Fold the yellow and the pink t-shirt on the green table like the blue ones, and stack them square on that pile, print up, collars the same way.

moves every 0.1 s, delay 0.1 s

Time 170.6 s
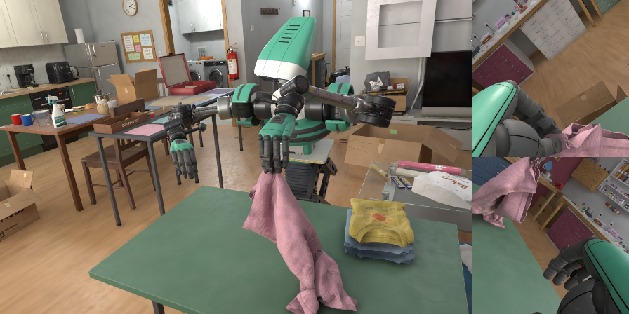C520 R453607510515589457529455416042t515518625i521575625m504575625r487576621l473578609e431583633 L513576444488597481552523582000t513460625i519447626m504448626r487453622l472451609e604565506

R494492508495496498500e500499510 L493468509496504503500e499487503
R494492508495496498500e501499509 L492469510496503503500e499488502
R493492507494495498500e501501508 L491468511495503503500
R494493506495495497500 L491468511495504503500
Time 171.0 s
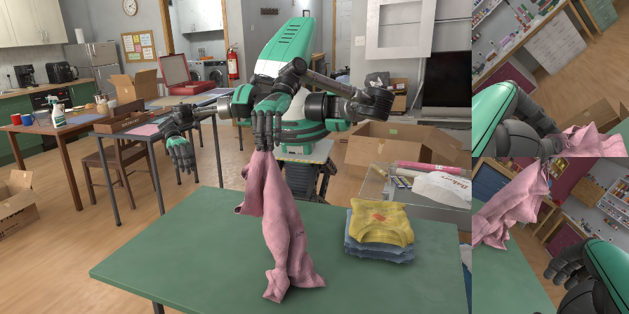C520 R451604513521585452533447422042t515518625i521575625m504575625r487576621l473578609e431584637 L509562448483595475555530578000t513460625i519447626m504448626r487453622l472451609e603560508

R494493506495495497500 L492470512496504504500
R494493506495495497500 L492470512496504504500
R494494506495496498500 L491470513495504503500
R495494506495496498500 L491469515495504503500
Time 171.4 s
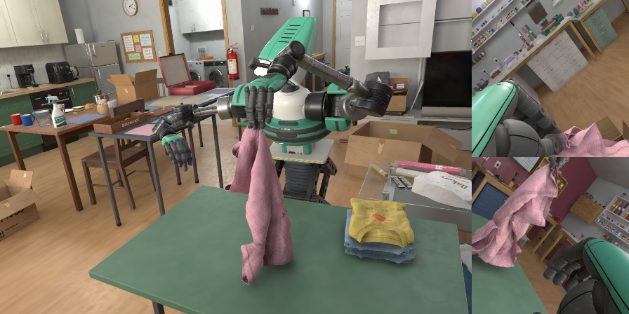C520 R449601515527580447537440428042t515518625i521575625m504575625r487576621l473578609e432585639 L505549453476592470558538572000t513460625i519447626m504448626r487453622l472451609e601556509

R494493505495495497500 L491470515496504504500
R494493505495495497500 L492470515496504504500
R495494505495495497500 L493470514496503504500
R495494506495495497500 L494470515495503504500e499487505
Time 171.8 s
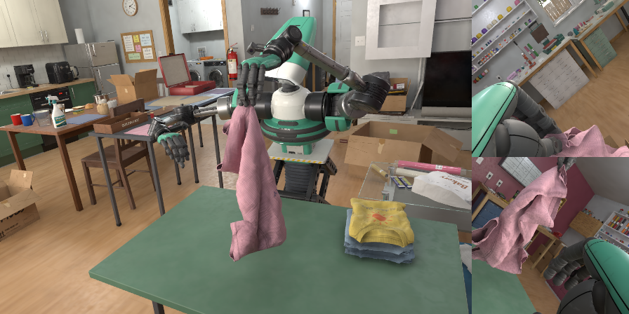C520 R446598517534575443539434436042t515518625i521575625m504575625r487576621l473578609e432587640 L502536459469589466559546566000t513460625i519447626m504448626r487453622l472451609e599552510

R495494506495495497500 L494471516495504504500
R496494506495495496500 L495470516496504504500
R496494506495495496500 L495470516496504505500
R495494506495495496500 L495471517496504505500
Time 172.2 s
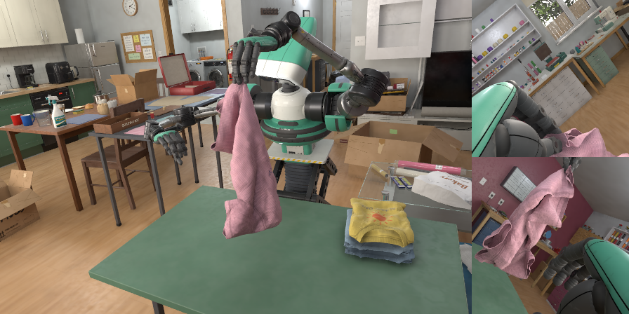C520 R445595519542568441540427444042t515518625i521575625m504575625r487576621l473578609e432588640 L499524465462584462560554560000t513460625i519447626m504448626r487453622l472451609e598548512

R495495505496495497500e501508497 L496471518495504504500
R496495505496496497500e501510497 L497472517495503504500
R497496505496497497500e501508498 L498479514497502503500
R498497503497497498500e501506498 L499486510498502503500
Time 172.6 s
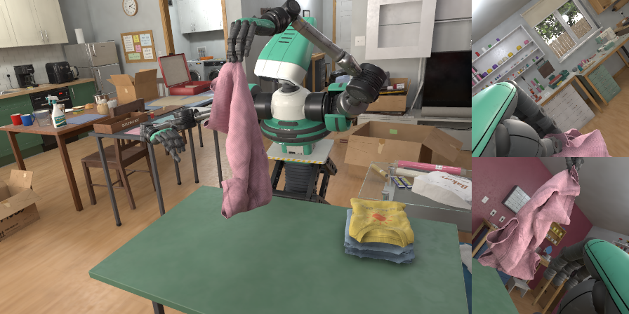C520 R443593522549563439539422451042t515518625i521575625m504575625r487576621l473578609e432592639 L497513472456580459559560554000t513460625i519447626m504448626r487453622l472451609e597545514

R499498502 L500492505
hold
R500499500
hold
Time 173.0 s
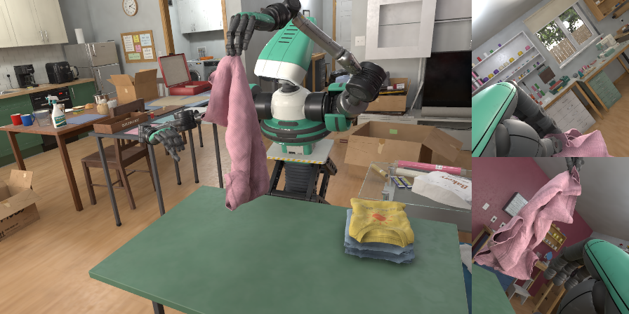C520 R443593522550562439540421453042t515518625i521575625m504575625r487576621l473578609e433592639 L497511473454579459559562553000t513460625i519447626m504448626r487453622l472451609e597544514

hold
hold
hold
hold
